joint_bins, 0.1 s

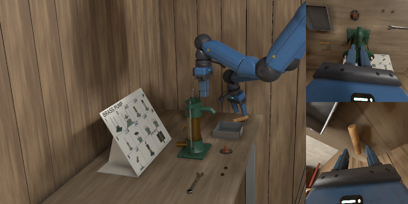R joints 18 18 60 -19 -84 110, 462 -417 847, -20 -28 -94, 82 -57 0, 52. L joints -25 30 82 0 -111 17, 554 -5 1057, 1 -1 -100, 13 99 -1, 14. Torso joints 830. Base. Camera 141 1584 1497, 37 -89 -27, -93 -37 -6

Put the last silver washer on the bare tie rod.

128 128 128 128 128 128 140 126 140 110 127 133 130 11 128 128 128 128
